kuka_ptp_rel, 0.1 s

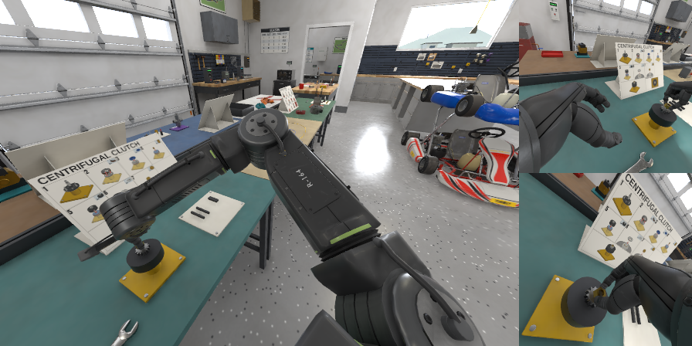R joints 112 19 -118 103 65 -60 91, 549 -6 131, 2 0 -100, 100 8 2, 5, tips 13 26 104, 14 50 105, 5 37 57, -8 33 51, -17 32 46. L joints 64 96 -66 139 68 -32 89, 432 232 202, 19 -72 -67, -97 -26 0, 46, tips 13 -10 105, 20 -68 105, 5 -69 106, -8 -33 55, -18 -33 50. Torso joints 653. Base. Camera 119 -57 544, 63 -56 -54, -66 -75 0

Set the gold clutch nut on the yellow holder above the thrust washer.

R: PTP_REL {A1 0.17, A2 -1.98, A3 -0.27, A4 -1.63, A5 2.01, A6 -3.07, A7 4.54}
R: GRIP(0.0)
L: GRIP(45.8)
